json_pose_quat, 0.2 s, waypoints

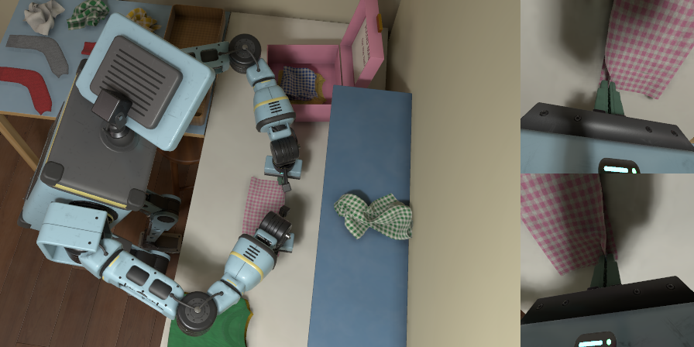R 534 -119 803, -1 2 -100, 100 0 -1, 2. L 534 115 803, 0 -1 -100, -100 1 0, 2. Base. Camera 578 -639 2399, -7 43 -90, 99 13 -1
{"right": {"position": [0.534, -0.119, 0.803], "rotation": [0.011, -0.708, -0.706, -0.002], "gripper": 0.002}, "left": {"position": [0.534, 0.115, 0.803], "rotation": [0.003, 0.702, -0.712, 0.002], "gripper": 0.002}, "base": [0.000, 0.000, 0.000]}

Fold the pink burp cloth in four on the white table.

{"right": {"position": [0.537, -0.120, 0.802], "rotation": [0.007, -0.708, -0.706, -0.002], "gripper": 0.006}, "left": {"position": [0.535, 0.115, 0.802], "rotation": [0.000, 0.702, -0.712, 0.003], "gripper": 0.009}}
